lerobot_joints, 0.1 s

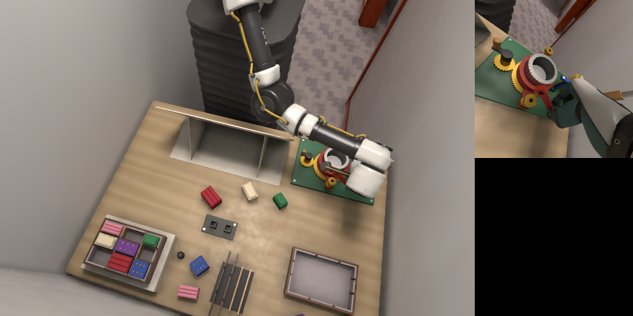R joints 29 30 64 57 -93 -96, 481 -397 90, 10 -12 -99, 11 99 -11, 0, tips 15 36 124, 17 54 126, 6 45 62, -10 43 56, -22 41 51. Torso joints 448. Base. Camera 268 -831 953, -17 41 -90, 93 37 -1
{"j1.pos": 29.3, "j2.pos": 29.5, "j3.pos": 64.3, "j4.pos": 56.8, "j5.pos": -93.2, "j6.pos": -95.7, "grip.pos": 0, "thumb_x.pos": 15.0, "thumb_y.pos": 36.1, "thumb_z.pos": 123.8, "index_x.pos": 16.8, "index_y.pos": 54.4, "index_z.pos": 126.2, "middle_x.pos": 6.0, "middle_y.pos": 45.0, "middle_z.pos": 62.4, "ring_x.pos": -10.3, "ring_y.pos": 42.7, "ring_z.pos": 55.9, "little_x.pos": -21.8, "little_y.pos": 41.5, "little_z.pos": 51.0, "t1.pos": 447.6, "forward.pos": 0.0, "left.pos": 0.0, "turn_left.pos": 0.0}

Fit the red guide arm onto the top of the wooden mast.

{"j1.pos": 29.3, "j2.pos": 30.9, "j3.pos": 67.0, "j4.pos": 58.3, "j5.pos": -95.3, "j6.pos": -93.7, "grip.pos": 0, "thumb_x.pos": 19.3, "thumb_y.pos": 63.2, "thumb_z.pos": 112.1, "index_x.pos": 21.6, "index_y.pos": 24.4, "index_z.pos": 110.7, "middle_x.pos": 6.0, "middle_y.pos": 45.0, "middle_z.pos": 62.3, "ring_x.pos": -10.5, "ring_y.pos": 43.0, "ring_z.pos": 55.7, "little_x.pos": -21.4, "little_y.pos": 41.4, "little_z.pos": 50.9, "t1.pos": 447.6, "forward.pos": 0.0, "left.pos": -0.1, "turn_left.pos": 0.0}
